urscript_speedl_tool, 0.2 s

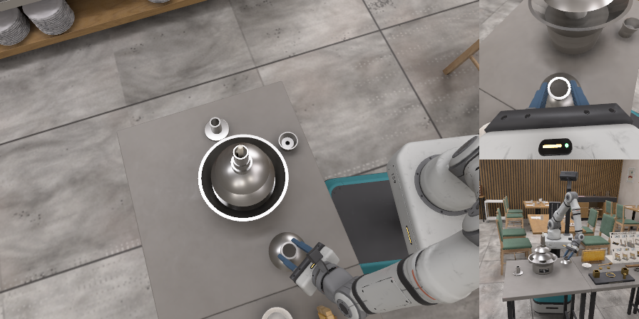R 96 917 63, -52 71 47, 68 0 74, 43. Camera 999, -3 95 32, 100 4 0

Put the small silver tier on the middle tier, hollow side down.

speedl(in_tool([0.186, 0.010, -0.135, 0.00, 0.00, 0.00]), a=5)
rq_move(173)
